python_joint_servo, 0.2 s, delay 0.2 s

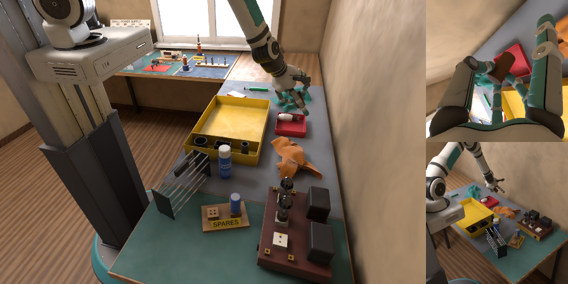R joints -22 56 95 -46 -14 -108, 692 310 210, 50 40 -77, -86 13 -50, 27, tips 0 -20 145, 96 -31 142, 14 19 146, -12 18 145, -88 -29 146. Torso joints 871. Base. Camera 636 -552 632, -26 74 -62, 96 29 -6
arm.servo_j([-0.390, 0.981, 1.656, -0.811, -0.252, -1.879])
arm.gripper.move(0.027)
arm.move_thumb(0.000, -0.020, 0.145)
arm.move_index(0.096, -0.031, 0.142)
arm.move_middle(0.014, 0.019, 0.146)
arm.move_ring(-0.012, 0.018, 0.145)
arm.move_little(-0.088, -0.029, 0.146)
torso.move(0.871)
base.move(0.000, 0.000, 0.000)

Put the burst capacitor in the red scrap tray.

arm.servo_j([-0.482, 1.197, 1.402, -0.981, -0.242, -2.093])
arm.gripper.move(0.013)
arm.move_thumb(0.000, 0.013, 0.120)
arm.move_index(0.096, -0.031, 0.143)
arm.move_middle(-0.004, -0.011, 0.123)
arm.move_ring(0.003, -0.009, 0.125)
arm.move_little(-0.088, -0.029, 0.145)
